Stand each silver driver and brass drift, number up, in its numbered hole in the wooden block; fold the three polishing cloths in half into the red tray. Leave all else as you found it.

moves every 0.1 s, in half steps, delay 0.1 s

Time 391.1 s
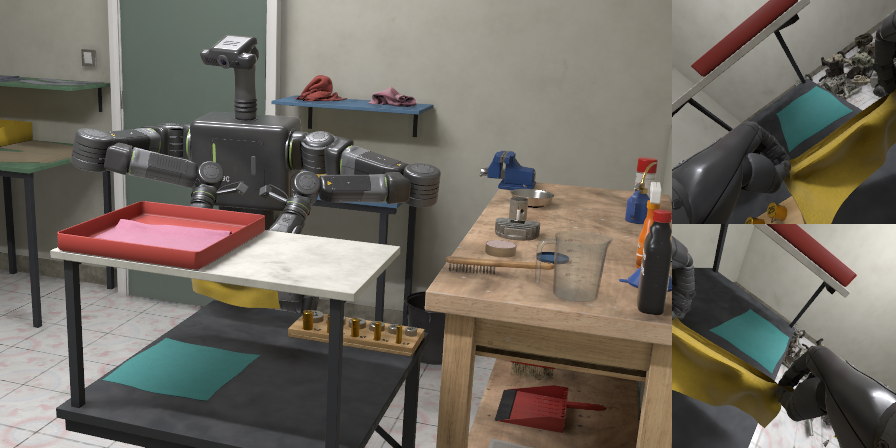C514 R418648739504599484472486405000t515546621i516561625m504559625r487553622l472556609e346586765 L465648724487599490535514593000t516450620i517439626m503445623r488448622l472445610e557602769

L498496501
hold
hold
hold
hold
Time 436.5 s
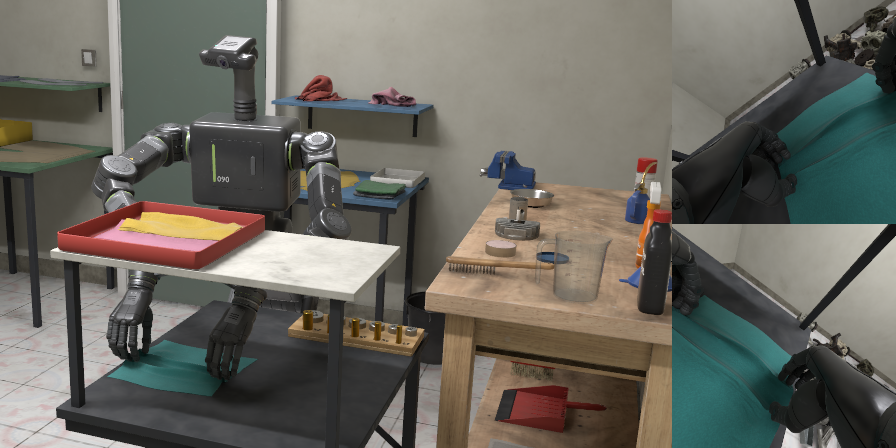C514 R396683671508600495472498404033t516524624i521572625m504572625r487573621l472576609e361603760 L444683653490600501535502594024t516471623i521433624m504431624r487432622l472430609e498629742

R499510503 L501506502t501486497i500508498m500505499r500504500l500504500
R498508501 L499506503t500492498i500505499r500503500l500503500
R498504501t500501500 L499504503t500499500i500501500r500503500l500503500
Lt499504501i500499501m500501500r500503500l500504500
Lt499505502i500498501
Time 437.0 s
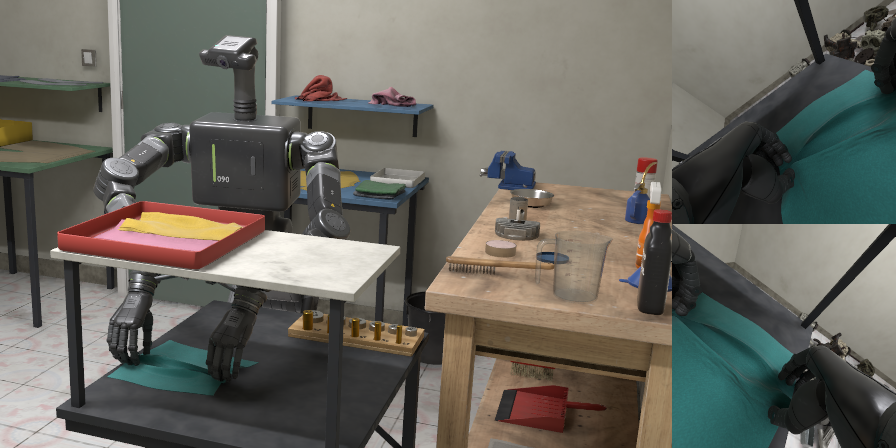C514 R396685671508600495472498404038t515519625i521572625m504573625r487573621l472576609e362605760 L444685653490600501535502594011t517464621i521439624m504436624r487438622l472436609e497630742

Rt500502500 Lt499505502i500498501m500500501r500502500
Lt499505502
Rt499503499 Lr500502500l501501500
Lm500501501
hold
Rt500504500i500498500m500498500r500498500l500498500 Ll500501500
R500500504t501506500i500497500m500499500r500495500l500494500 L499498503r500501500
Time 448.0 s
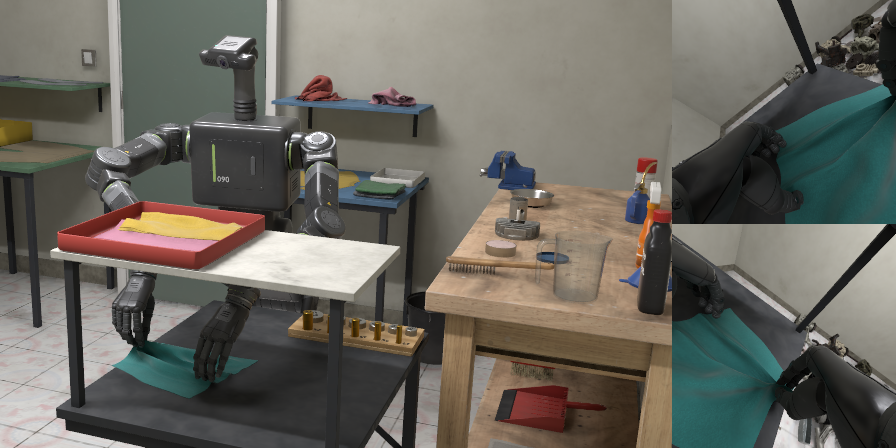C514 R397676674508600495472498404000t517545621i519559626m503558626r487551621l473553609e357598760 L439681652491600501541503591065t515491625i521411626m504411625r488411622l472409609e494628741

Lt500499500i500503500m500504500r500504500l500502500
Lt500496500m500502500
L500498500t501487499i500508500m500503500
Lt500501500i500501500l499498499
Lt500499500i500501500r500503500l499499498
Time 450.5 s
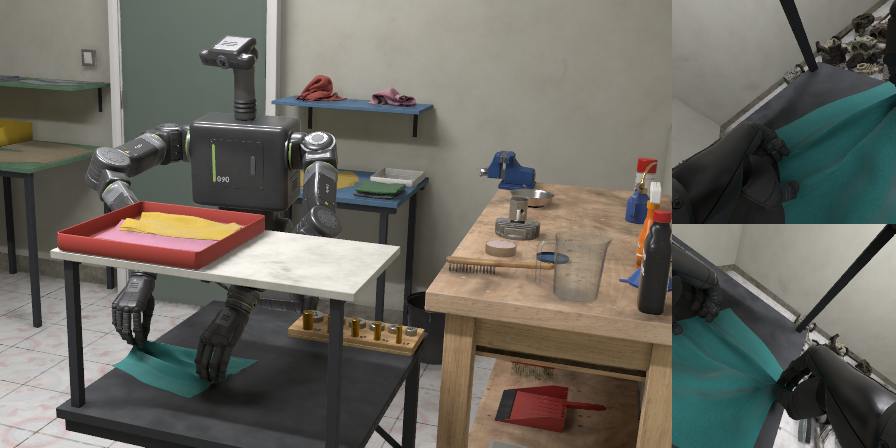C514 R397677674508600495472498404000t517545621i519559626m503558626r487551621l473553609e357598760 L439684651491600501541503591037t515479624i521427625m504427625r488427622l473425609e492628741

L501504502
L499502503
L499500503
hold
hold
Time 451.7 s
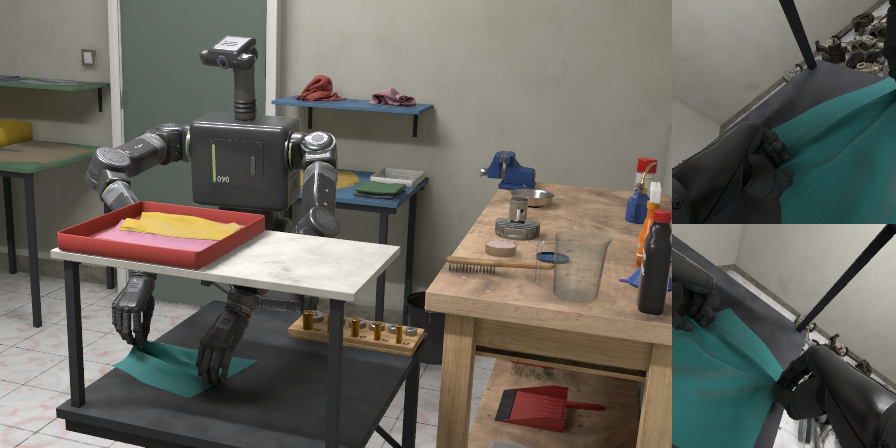C514 R397677674508600495472498404000t517545621i519559626m503558626r487551621l473553609e358598760 L439685651491600501541503591012t516461620i521436624m504431624r488432622l473430609e491628741

Lt498515506i500495502m500498501r500503500l500503500
Lt499506503i500499501m500500501r500504500l500504500
L500498504t500498500i500501500
Lt501494498i500504499m500502500
Lt501492498i500505499m500503499r500502500l500502500
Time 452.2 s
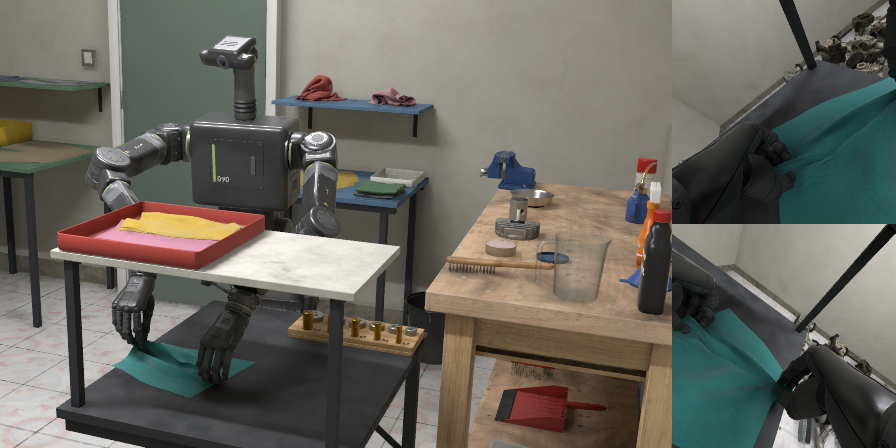C514 R397676674508600495472498404000t517545621i519559626m503558626r487551621l473553609e357598760 L440685651490600501541503591016t515465623i521436625m504433625r488438622l472436609e492628741

L500500504t501487496i500508498m500505499
L501500506t502482493i500510497m500507498
Lt502484493i500509497m500507498l500501500
Li499509497m500507498r500501500l500502500
L502498504t501485493i499510497r500502500
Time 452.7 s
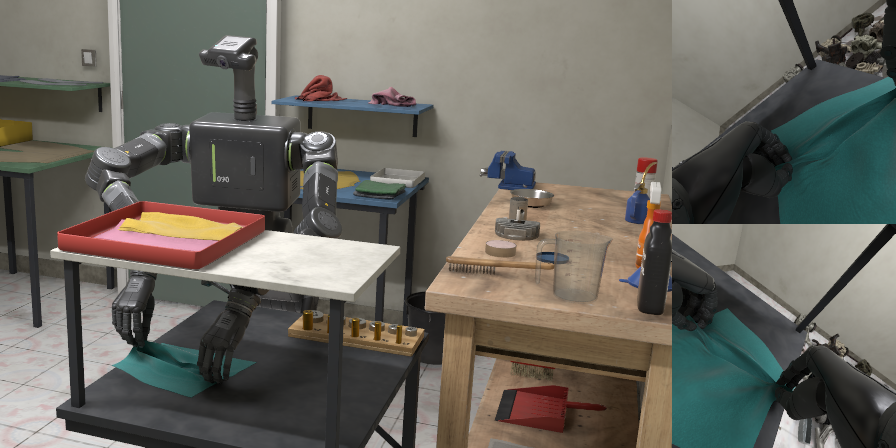C514 R397677674508600495472498404000t517545621i519559626m503558626r487551621l473553609e357598760 L440685652490600501541503591001t517455620i521441624m504438624r488440622l472438609e492629742

Lm500505499l500502500
L500498504t502485493i500511496r500502500
Lt502484492i500512496m500504499r500502500l500502500
Lm500505499
hold
Lr500501500
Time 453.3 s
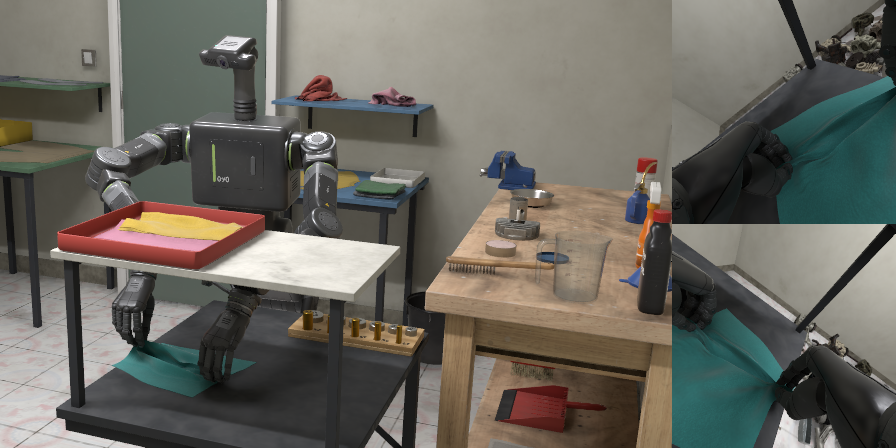C514 R397676674508600495472498404000t517545621i519559626m503558626r487551621l473553609e357598760 L440685652490600501541503591000t517455621i521441624m504441624r488443622l472441609e493629742

Lt501483492i499513495l500501500
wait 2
L502494504m501505498r500501500
L503488505
R500496504 L503480510
R501494506 L506474515500498500500
R501494511 L509472522500496500500e535500502
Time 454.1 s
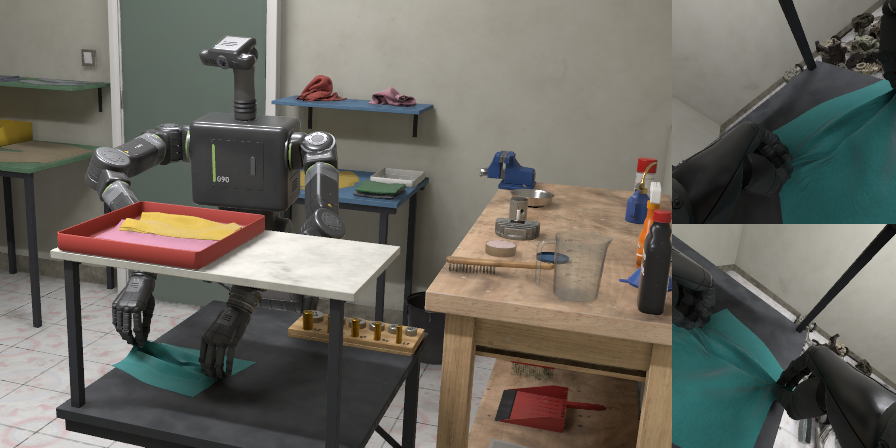C514 R397676674508600495472498404000t517545621i519559626m503558626r487551621l473553609e357598760 L440683653491600501541503591000t517455621i521441625m504441624r488445622l472442609e495629742

R502492512500498500500 L512470528501494502500
R504490516 L515468533
R508486520497498499500 L516466539500496500500
R511480530 L520462546498496501500
R513472538496500502500 L521462552
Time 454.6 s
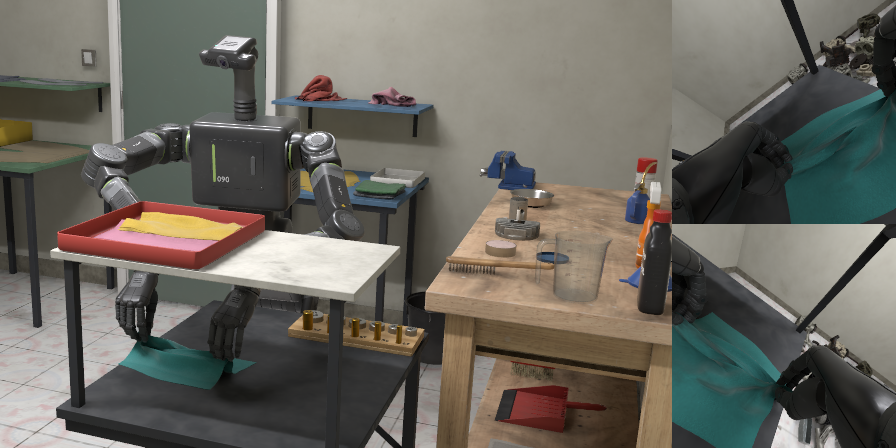C514 R399674678509599494473497404000t517545621i519559626m503558626r487551621l473553609e355596761 L444675661490600500537503593000t517455621i521441625m504441624r488445622l472442609e506631744

R517466545496500502500 L521458552498500501500
R519462549496500502500 L521458552496500502500
R517458550496500502500 L520456551496500502500
R518456552496500502500 L518456552496500500500
R518456552496500500500 L518456552
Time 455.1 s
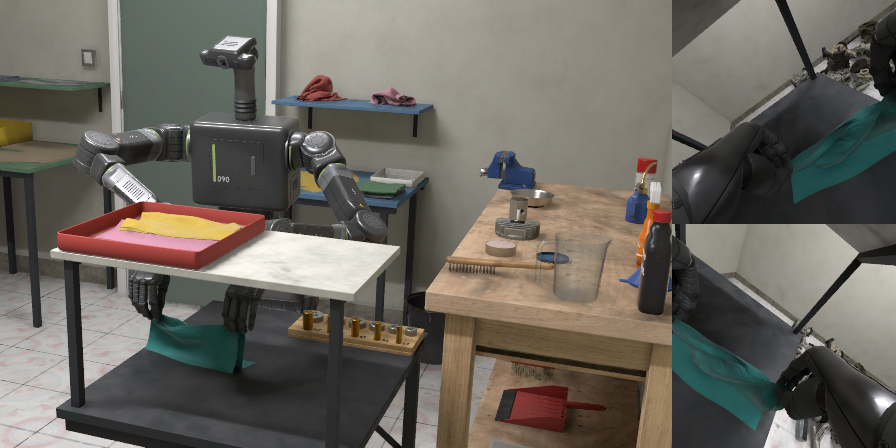C514 R403665690507599491473493404000t517545621i519559626m503558626r487551621l473553609e349588763 L450665674489599497536507593000t517455621i522441625m504441624r488445622l472442609e521632750

R519456553496500500500 L519456553496500502500e545486517
R519458553496500502500 L518456552495500503500
R519458553495498503500 L519458553495502503500
R518456552495500503500 L518458552495502503500
R518454547494500501500 L518454547494500501500
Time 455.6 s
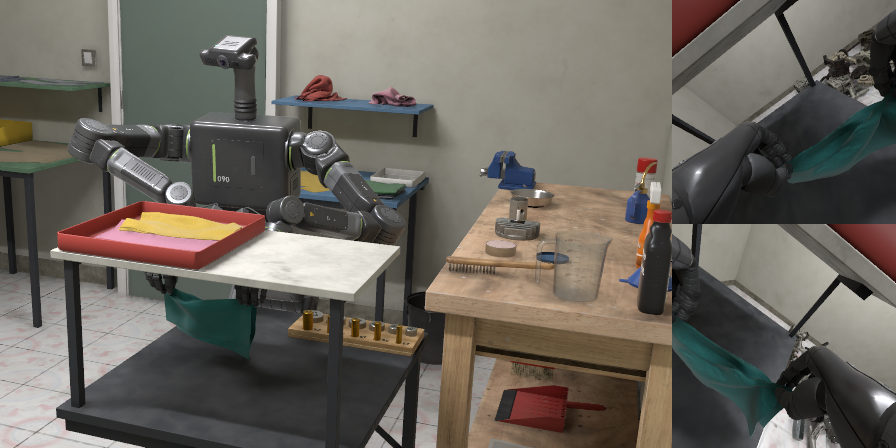C514 R408655702506599486474488404000t517545621i519559626m503558626r487551621l473553609e345581766 L454655686487599492536512592000t517455621i522441625m504441624r488445622l472442609e533629755

R517450541494500501500 L514448540494500501500
R513444534493500504500e505460506 L512444532494500501500
R508446525493500504500e504460507 L509446522493500504500
R507452517492500502500 L507450517493500504500
R504464512 L504462512
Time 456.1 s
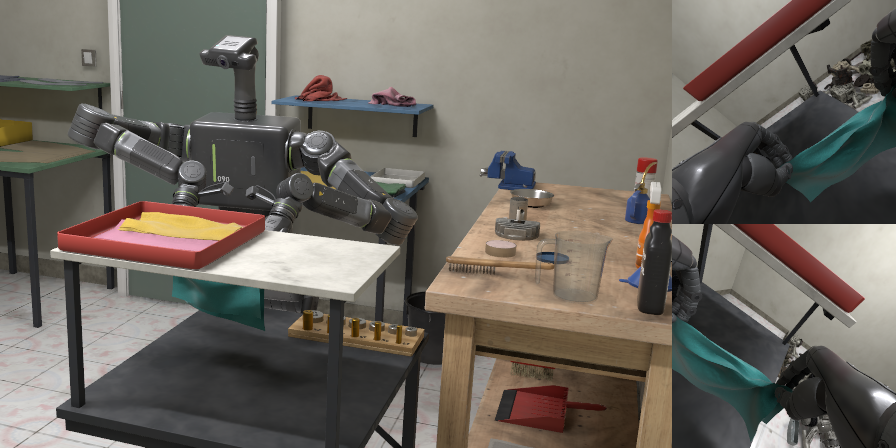C514 R412641711503598479474481405000t517545621i519559626m503558626r487551621l473553609e345571768 L458641696485598485536519591000t517455621i522441625m504441624r488445622l472442609e541625759

R502472508496500502500 L502470508497500499500
R500484504 L501484506
hold
hold
hold
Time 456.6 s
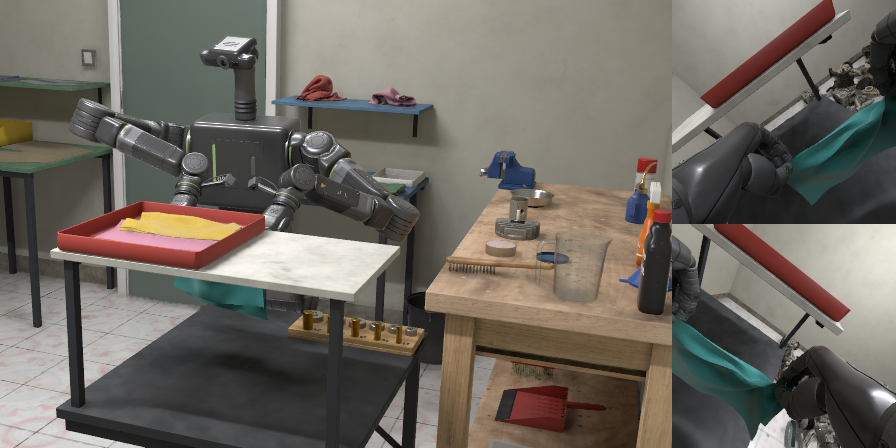C514 R412636712502597477474478406000t517545621i519559626m503558626r487551621l473553609e346568768 L459636697485597484536521591000t517455621i522441625m504441624r488445622l472442609e542623759

hold
hold
L496496500
L496496500498500501500
R498500501
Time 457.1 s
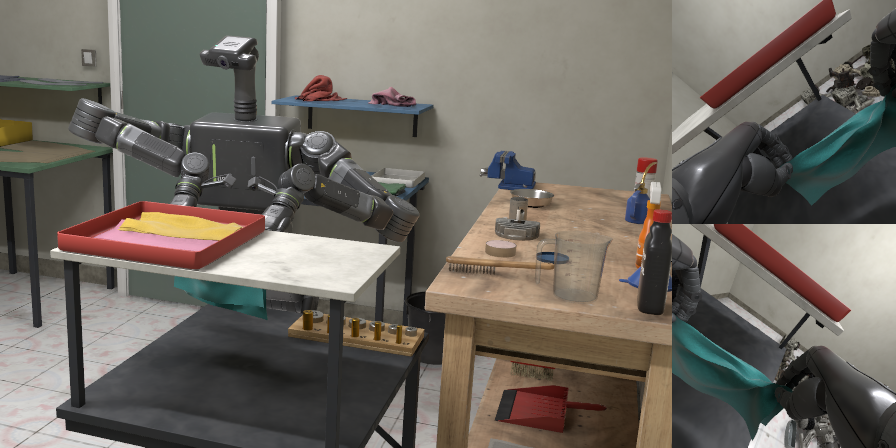C514 R412636712502597477474478406000t517545621i519559626m503558626r487551621l473553609e346568768 L459636697485597484536521591000t517455621i522441625m504441624r488445622l472442609e542623759

L499498503
hold
hold
hold
hold
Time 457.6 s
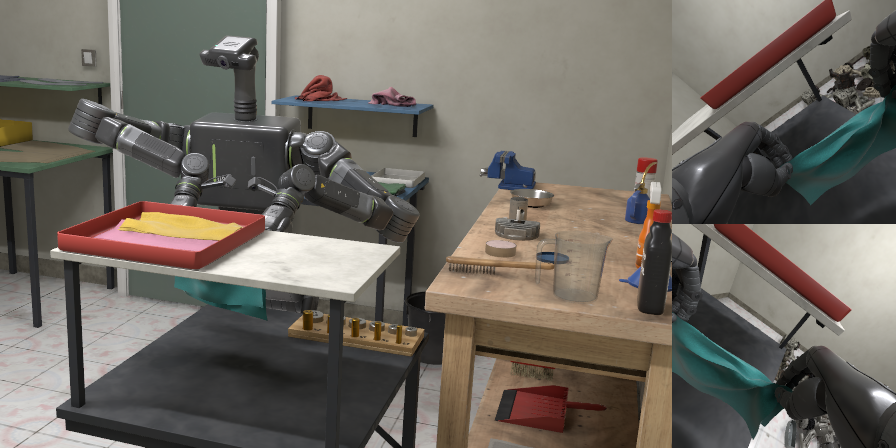C514 R412636712502597477474478406000t517545621i519559626m503558626r487551621l473553609e346568768 L459636697484597483536522591000t517455621i522441625m504441624r488445622l472442609e542623759

hold
R500484504498500501500 L499484503498500501500
R500468504496500500500 L502468504496500502500
R500450504492500502500 L503448505492500502500
R501436506490500503500 L503436505490500503500
R501420506487500505500 L503420505488500504500
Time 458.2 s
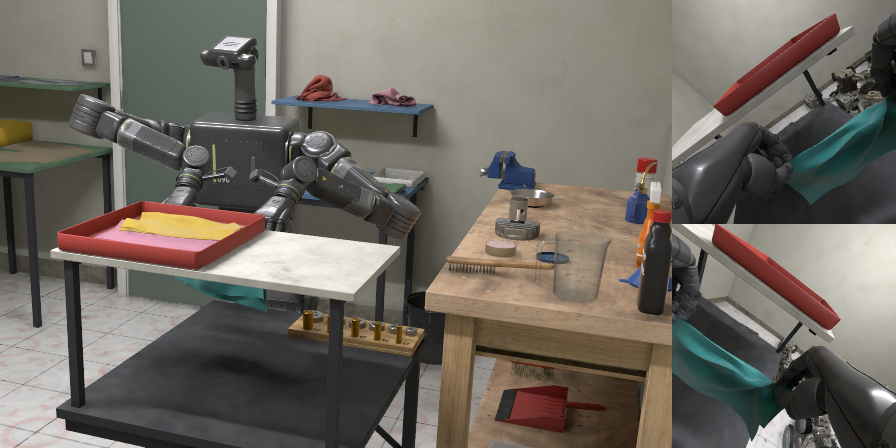C514 R413629712501596473474475407000t517545621i519559626m503558626r487551621l473553609e346566769 L459629697483596479535526590000t517455621i522441625m504441624r488445622l472442609e542622758

R503410505487500505500 L505410504487500505500e503466489
R503406505485500506500 L505404504484500504500
R504404507485500506500 L505404504485500506500
R501404506485500506500 L505404504485500506500
R502404504485500506500 L505404504485500506500
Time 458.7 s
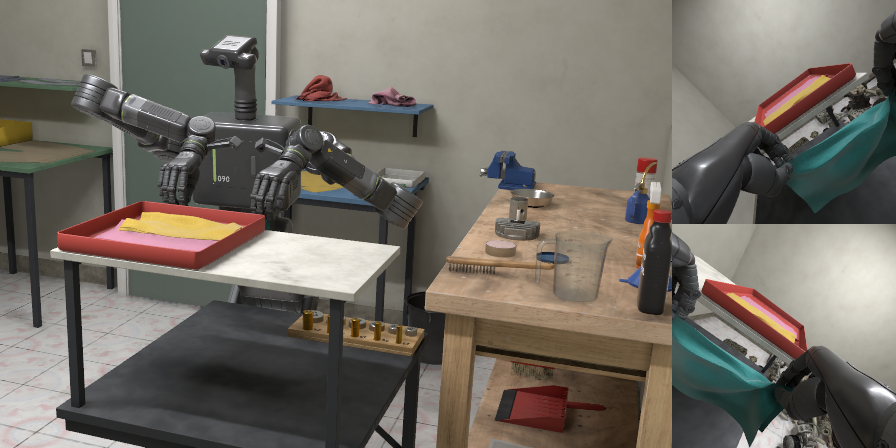C514 R413608713497593462475463410000t517545621i519559626m503558626r487551621l473553609e346554775 L460608697479593469534537586000t517455621i522441625m504441624r488445622l472442609e542614755

R502404504484500504500 L505404504484500504500
R504406503484500504500 L504406503484500504500
R504406503485500506500 L503406501485500506500
R503406501485500506500e512460528 L504406498483500507500
R502410495483500507500 L503410494483500507500t501483492
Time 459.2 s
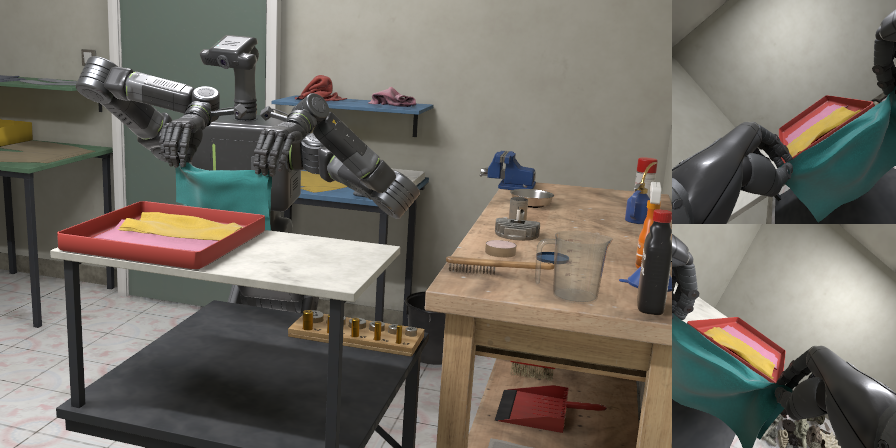C514 R414581712493586449478449417000t517545621i519559626m503558626r487551621l473553609e348543781 L462581696475586455532551580000t517455621i522441625m504441624r488445622l472442609e540605751

R498420488484500504500 L500418487484500504500
R491436471484500504500 L493434470487500505500
R485450454487500505500 L485452454487500505500i499514495
R478470437488500504500 L478470437487500505500m500505498l500501500
R475482425488500504500 L475482425488500504500e470500482
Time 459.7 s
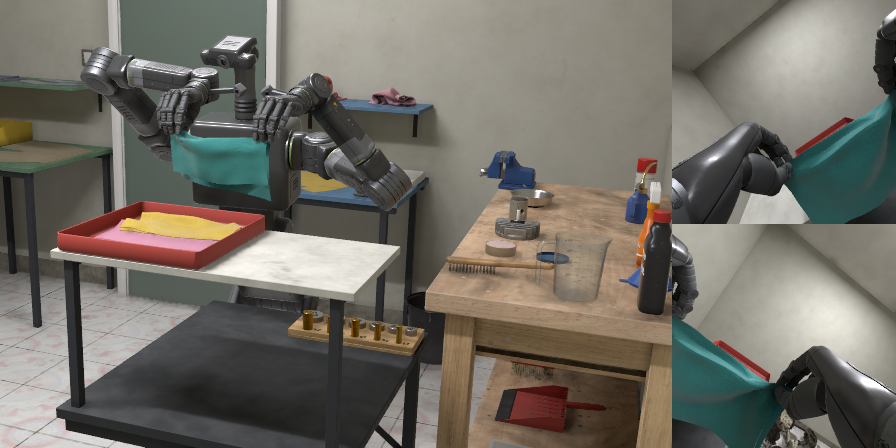C514 R413563704489578438480437424000t517545621i519559626m503558626r487551621l473553609e350538785 L461563688471578444529563572000t517454621i522441625m504441624r488445622l472442609e534599746

R470490416488500504500 L473492417488500504500t501482492e468502483
R469492415488500504500 L472492416488500504500
R469494415488500502500 L469492415487500505500t501482491m500506498r500501500
R472496416486498503500 L469494415487500505500i498515494
R470498416487498505500 L469498415488500504500
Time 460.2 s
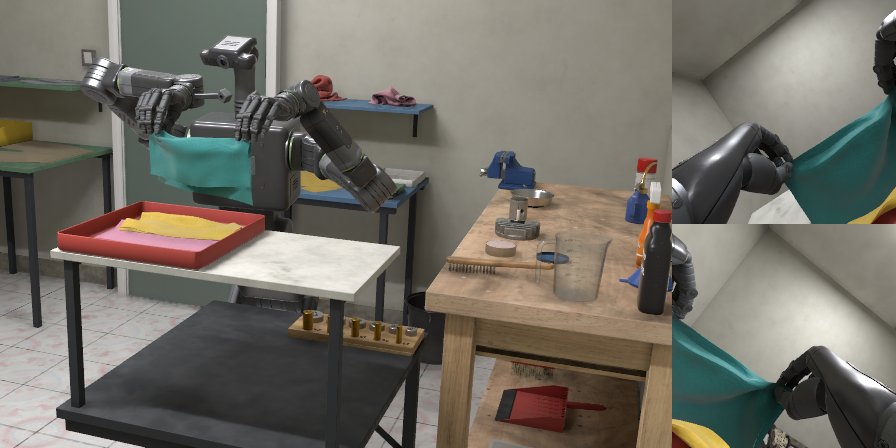C514 R406561681487571431482430431000t517545621i519559626m503558626r487551621l473553609e351544779 L454561665468571437527570566000t517454621i522441625m504443623r488445622l472443609e524599740

R470500416488500504500 L470498416488498504500t501482491l500501500
R469502415488500502500 L469500415487498505500
R469502415486500503500 L469504415487500505500i500516494
R469504415487500505500 L469506415487500505500
R469506415487500505500 L469506415486500503500r500501500
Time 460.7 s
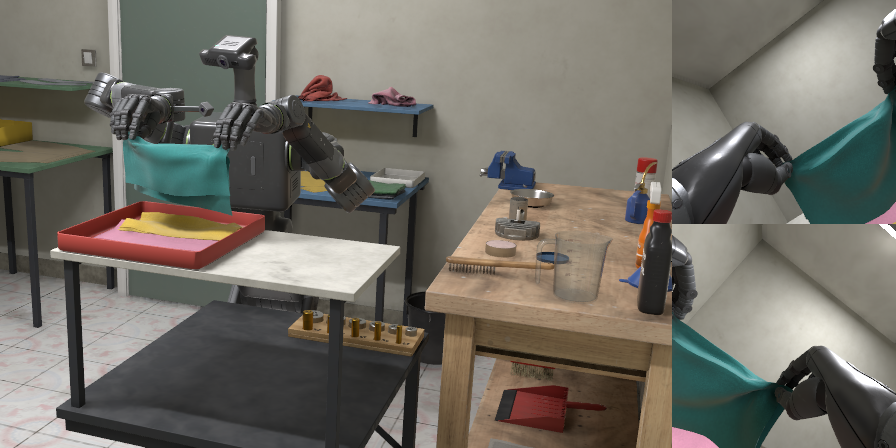C514 R398562657484563424485423438000t517545621i519559626m503558626r487551621l473553609e357552771 L446562641466564431525577559000t517454621i521440625m504444623r488446622l472444609e511599735

R470510416486500503500 L468510417486498503500
R470516421486500503500 L470514421487500505500
R475520430488500502500 L471518432488500506500
R479520443488500502500 L478520444488500504500
R486518460490500503500 L483518459490500503500
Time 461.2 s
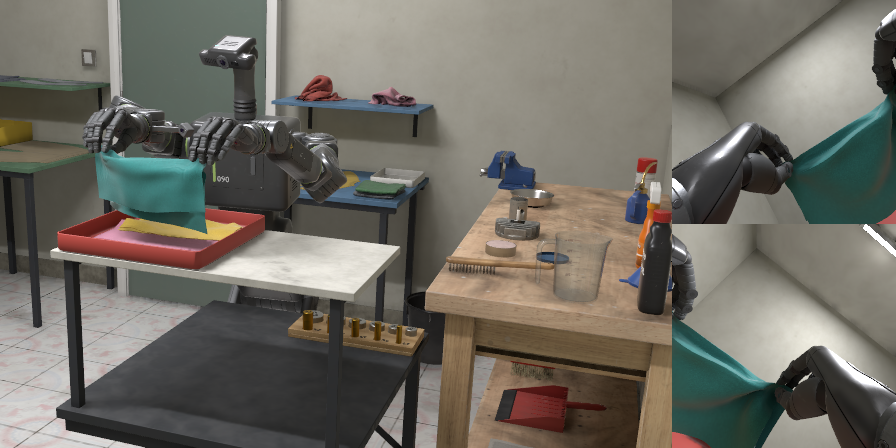C514 R391565637483555419488417446000t517545621i519559626m503558626r487551621l473553609e369565762 L439565621464555425523583551000t517453621i522440625m504445623r488446622l472444609e494592733

R488514472 L492510472493498504500
R494506488496500500500 L494504489
hold
L499498507
hold
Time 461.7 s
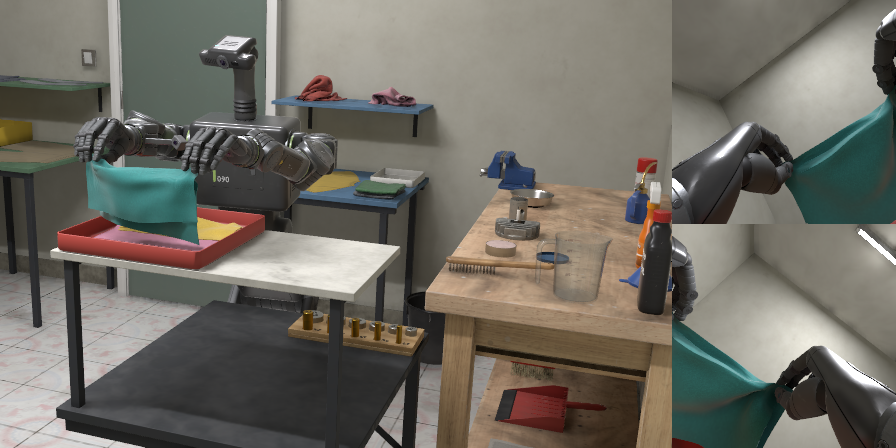C514 R389568629482551416489414450000t517545621i519559626m503558626r487551621l473553609e380573759 L437568613463551422521586547000t517453621i522440625m504445623r488446622l472444609e483585733

hold
hold
hold
R497498508
R498498510
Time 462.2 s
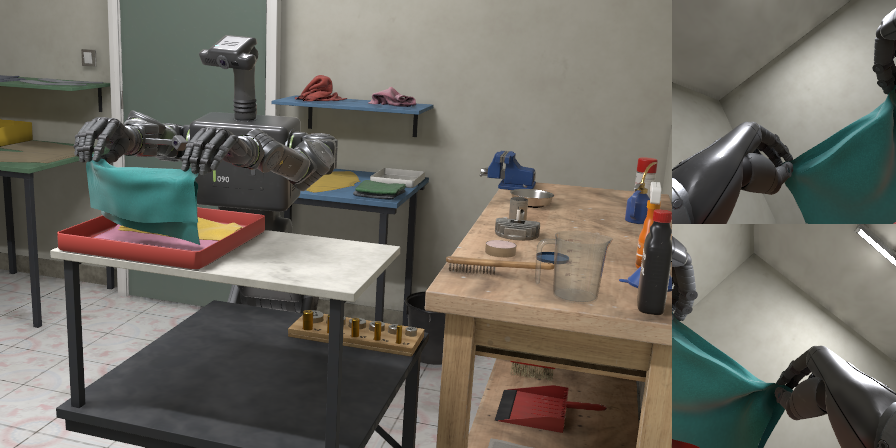C514 R389568629482551416489414450000t517545621i519559626m503558626r487551621l473553609e380573758 L437568613464551422521586547000t517453621i522440625m504445623r488446622l472444609e483585733

hold
hold
hold
hold
hold
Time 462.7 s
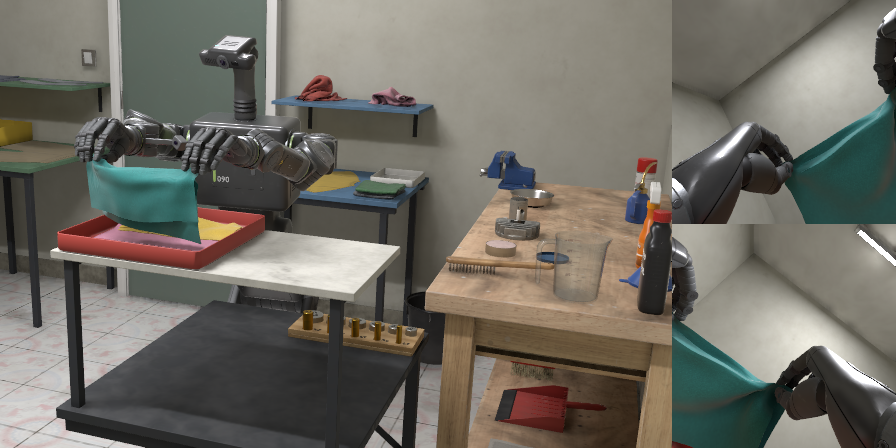C514 R389568630482551416489414450000t517545621i519559626m503558626r487551621l473553609e379573759 L437568613463551422521586547000t517453621i522440625m504445623r488446622l472444609e483585733

hold
hold
hold
hold
hold
